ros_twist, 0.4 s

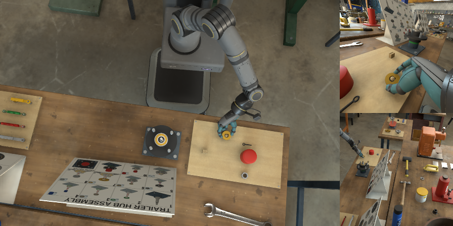R 483 202 15, 59 17 -79, 27 -96 0, 20, tips 13 16 105, 13 61 105, 5 37 55. Base. Camera 685 -26 1172, -23 -1 -97, -8 100 1

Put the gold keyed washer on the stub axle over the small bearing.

twist: {linear: {x: 0.005, y: -0.020, z: 0.063}, angular: {x: 0.00, y: 0.00, z: 0.00}}
gripper: {position: 0.005}
thumb: {thumb_x: 0.000, thumb_y: 0.000, thumb_z: 0.000}
index: {index_x: 0.000, index_y: 0.000, index_z: 0.000}
middle: {middle_x: 0.000, middle_y: 0.003, middle_z: -0.005}
cmd_vel: {linear: {x: 0.000, y: 0.000}, angular: {z: 0.000}}
